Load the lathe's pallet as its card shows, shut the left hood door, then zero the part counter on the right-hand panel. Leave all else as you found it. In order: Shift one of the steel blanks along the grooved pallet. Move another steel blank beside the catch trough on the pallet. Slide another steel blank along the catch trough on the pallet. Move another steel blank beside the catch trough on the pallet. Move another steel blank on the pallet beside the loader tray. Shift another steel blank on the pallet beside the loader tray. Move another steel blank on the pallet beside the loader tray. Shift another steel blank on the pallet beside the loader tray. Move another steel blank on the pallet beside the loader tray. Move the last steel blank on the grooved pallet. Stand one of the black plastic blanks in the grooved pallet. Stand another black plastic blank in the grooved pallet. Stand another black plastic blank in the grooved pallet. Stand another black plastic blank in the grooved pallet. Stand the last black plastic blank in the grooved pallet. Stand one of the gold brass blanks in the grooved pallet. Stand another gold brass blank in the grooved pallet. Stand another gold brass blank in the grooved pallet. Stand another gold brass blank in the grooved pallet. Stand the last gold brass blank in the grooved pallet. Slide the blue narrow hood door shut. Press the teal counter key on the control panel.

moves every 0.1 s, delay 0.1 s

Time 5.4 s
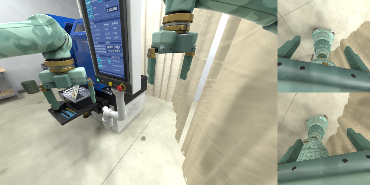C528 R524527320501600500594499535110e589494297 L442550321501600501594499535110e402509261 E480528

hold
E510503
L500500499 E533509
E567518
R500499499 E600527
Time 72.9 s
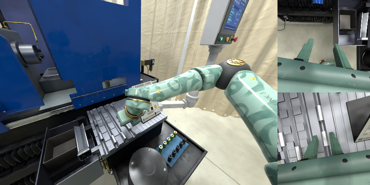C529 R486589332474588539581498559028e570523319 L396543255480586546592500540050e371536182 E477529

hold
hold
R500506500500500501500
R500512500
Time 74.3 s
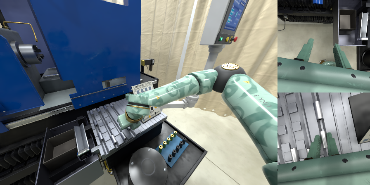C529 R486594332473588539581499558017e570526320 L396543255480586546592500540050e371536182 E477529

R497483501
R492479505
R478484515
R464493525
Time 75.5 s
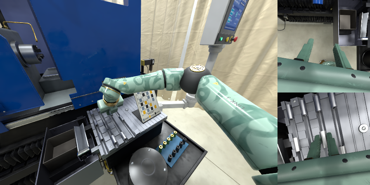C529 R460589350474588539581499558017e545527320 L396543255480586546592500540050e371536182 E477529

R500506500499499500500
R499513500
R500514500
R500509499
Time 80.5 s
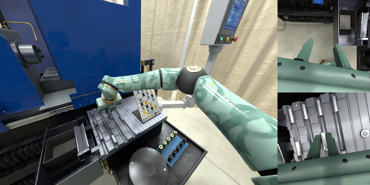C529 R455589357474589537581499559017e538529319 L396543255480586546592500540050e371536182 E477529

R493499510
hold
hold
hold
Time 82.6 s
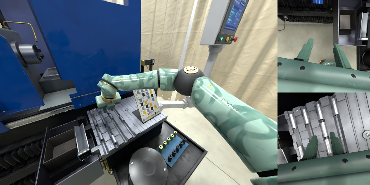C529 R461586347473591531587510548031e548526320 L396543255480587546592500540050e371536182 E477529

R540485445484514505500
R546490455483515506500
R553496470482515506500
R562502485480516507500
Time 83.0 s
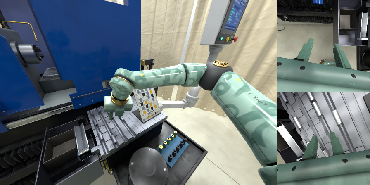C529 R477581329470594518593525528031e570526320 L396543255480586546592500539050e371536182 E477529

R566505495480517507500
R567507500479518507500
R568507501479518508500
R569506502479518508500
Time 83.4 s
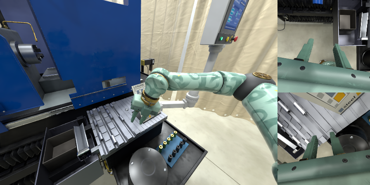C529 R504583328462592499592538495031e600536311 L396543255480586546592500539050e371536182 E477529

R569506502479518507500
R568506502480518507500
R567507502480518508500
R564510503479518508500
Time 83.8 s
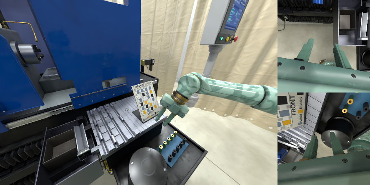C529 R533586329449585485582542460031e622543292 L396543255480586546592500539050e371536182 E477529

R559515505478518508500
R550524507478519508500
R542533509477520509500
R536538510477521509500
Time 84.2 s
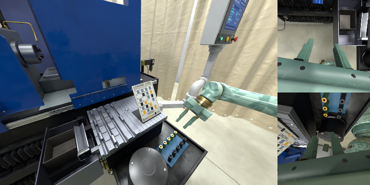C529 R555593331434572477561533428031e628546281 L396543255480586546592500540050e371536182 E477529

R532541510477521509500
R523543507478520508500
R513543504480518507500
R506534501486514505500
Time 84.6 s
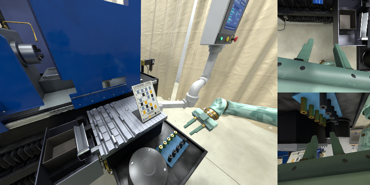C529 R567611334419554477534511406031e626549284 L396543255480586546592500540050e371536182 E477529

R502523500491509504500
R500511499496505502500
hold
hold
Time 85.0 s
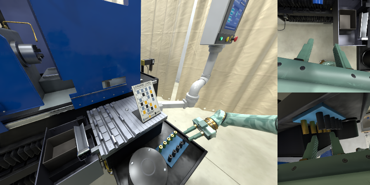C529 R568620334414547481522501402031e625551286 L396543255480586546592500540050e371536182 E477529

R501499500
R501502500
R500512500499499500500
R500523500498499499500
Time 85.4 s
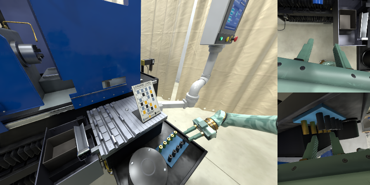C529 R568622334414548480522500403031e624552287 L396543255480586546592500540050e371536182 E477529

R500525501
R500519501499500500500
R500511500
R500505499500500500469
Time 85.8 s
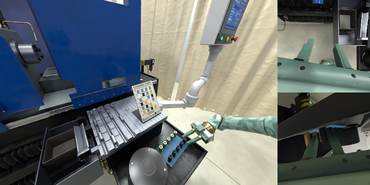C529 R568630335414547479523498403031e621556292 L396543255480586546592500540050e371536182 E477529

hold
hold
hold
R500499500
R500494500
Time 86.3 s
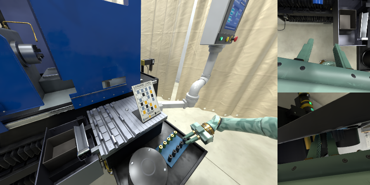C529 R568630335415548479523498403016e621556292 L396543255480586546592500540050e371536182 E477529

R500487500
R500475499502498499500
R500463499505495498500
R498452499510490496500
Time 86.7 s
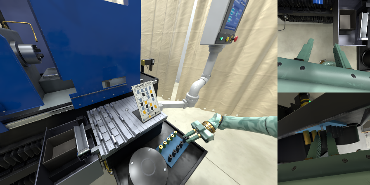C529 R568621335416550478526502403016e624552287 L396543255480586546592500540050e371536182 E477529

R495446497515486494500
R487448494518483493500
R479454492521481493500
R471460490522480492500
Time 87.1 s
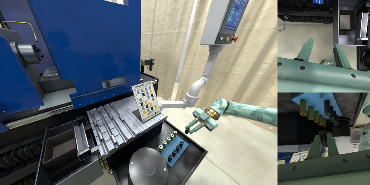C529 R564602333425562475545519413016e628547281 L396543255480586546592500540050e371536182 E477529

R466464489522479491500
R461470489521480492500
R455477491520481493500
R446485492519482493500
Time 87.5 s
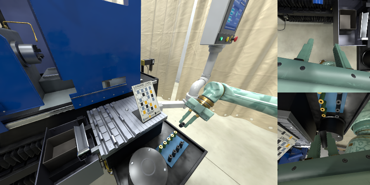C529 R549588329441578477571536439016e625545286 L396543255480587546592500540050e371536182 E477529

R439491493518483493500e473492539
R437494494518484494500e465488542
R436494494519484494500
R435495494518484494500
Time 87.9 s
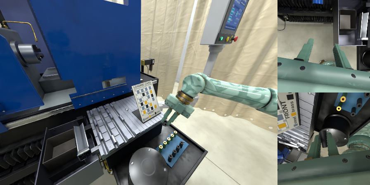C529 R524584327454588487586540470016e611541303 L396543254480587546592500540050e371536182 E477529

R434495495518484494500
R434495495518484493500
R434494495519483493500
R435494496519483494500
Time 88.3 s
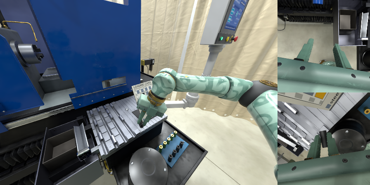C529 R496582324465594501594535502016e583534318 L396543254480587546592500540050e371536182 E477529

R436495499518484494500
R440500510517485494500
R445505523517485494500
R451510537516486495500
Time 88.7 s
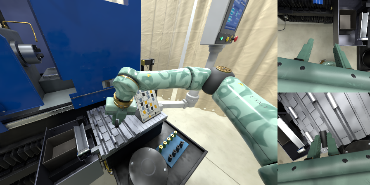C529 R470581326472594518592521532016e555527321 L396543254480586546592500540050e371536182 E477529

R455514547515487496500
R459516551514488496500
R463514548514489496500
R473510536511491497500
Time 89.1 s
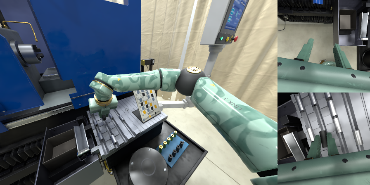C529 R450587345474591532585506552016e535530318 L396543254480587546592500540050e371536182 E477529

R484506523508495498500
R494503513504498499500
R499502506
hold
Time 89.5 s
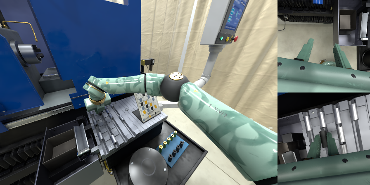C529 R444589353474589538581499559016e529532316 L396543254480586546592500540050e371536182 E477529

hold
hold
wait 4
R501505500
R501511500500500501500
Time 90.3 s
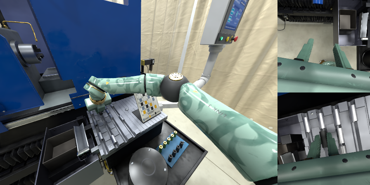C529 R444589354474589538581499558016e529533317 L396543254480586546592500540050e371536182 E477529

R501512500
R501509500
hold
R501502500500500500512
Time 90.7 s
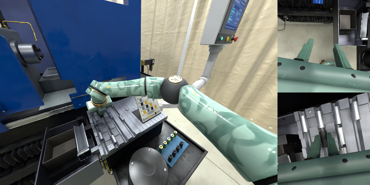C529 R444594354473588538581499559016e530535317 L396543254480586546592500540050e371536182 E477529

hold
hold
R500499499
R500498499
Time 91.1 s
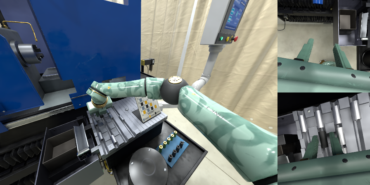C529 R444594354473588538581499559028e530535317 L396543254480587546592500540050e371536182 E477529

R500495499
R501491498
R507485491498502500500
R515480482495505501500
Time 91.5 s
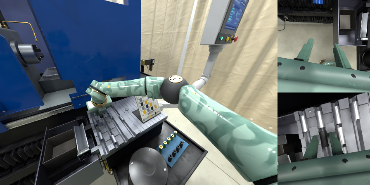C529 R445591352473589538582500558028e531533317 L396543254480587546592500540050e371536182 E477529

R527479468491508503500
R537482456487511505503
R543484450485512505500
R546485450484513505500
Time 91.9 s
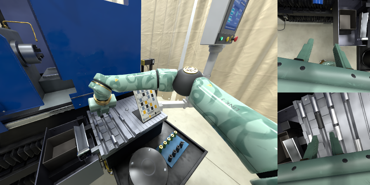C529 R457584339472592529588512547031e547526320 L396543254480586546592500540050e371536182 E477529

R550489458483515505500
R555495470482516506500
R562501483480517507500
R566505493479517507500
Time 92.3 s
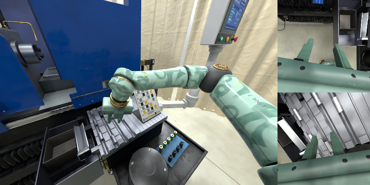C529 R478580324468594513593528522031e573530321 L396543254480586546592500539050e371536182 E477529

R567507498478518507500
R567507499478518507500
R567507500478519507500
R567506501479518507500
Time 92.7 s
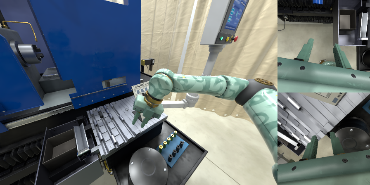C529 R506583323459591494591540486031e603540309 L396543254480586546592500539050e371536182 E477529

R567506501479518507500
R566507501479518507500
R561511502479519508500
R556517504478519508500
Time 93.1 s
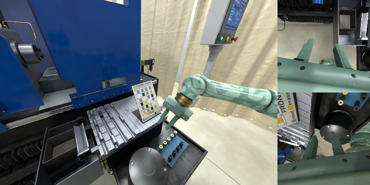C529 R533585324446582481578540451031e624545289 L396543254480586546592500539050e371536182 E477529

R548527507477519508500
R541536510477520508500
R535542510477520508500
R530544509478520508500
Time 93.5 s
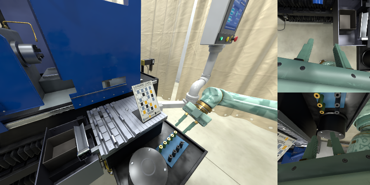C529 R553598327430566474554526420031e628547280 L396543254480586546592500540050e371536182 E477529

R521545506479520508500
R513543504481519507500
R507534501485514505500
R503522500491508503500
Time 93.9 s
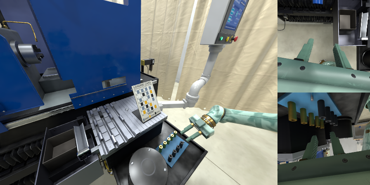C529 R561616329417550478528504404031e627550283 L396543254480586546592500540050e371536182 E477529

R501511499496504501500
R500503499
hold
hold
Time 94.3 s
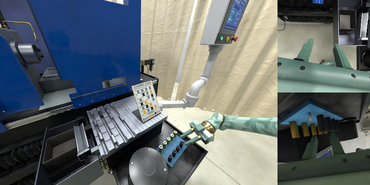C529 R561621329415548479523499403031e626551284 L396543254480586546592500540050e371536182 E477529

hold
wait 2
R499499499
hold
hold
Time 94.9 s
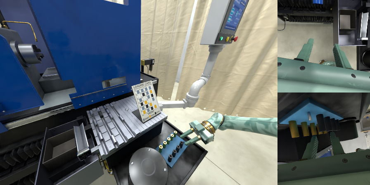C529 R561620329415548479523499403031e626551284 L396543254480586546592500540050e371536182 E477529

hold
R501511500
R501522500500501501500
R500524499
R500518499
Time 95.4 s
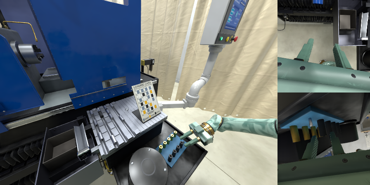C529 R561626329414547480523499403031e624554287 L396543254480586546592500540050e371536182 E477529

R500510499e495502508
R500504500500500499468
hold
hold
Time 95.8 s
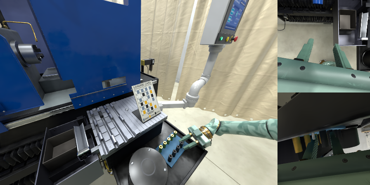C529 R561630329414547480523499403017e623554289 L396543254480586546592500540050e371536182 E477529

hold
hold
R500495500
R500488500
R500476500502498500500
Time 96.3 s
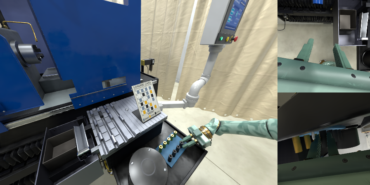C529 R561629329414548480522499403017e624553288 L396543254480587546592500540050e371536182 E477529

R500464499505495499500
R498452499510491496500
R494447498514487494500
R487448496518483493500
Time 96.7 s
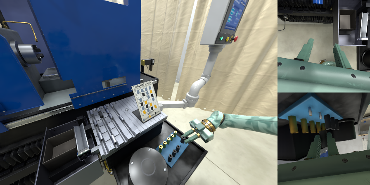C529 R560613329418553478531508405017e628548280 L396543254480586546592500540050e371536182 E477529

R480454493520481493500
R473460491521480492500
R468464490521480491500
R463470491521481492500
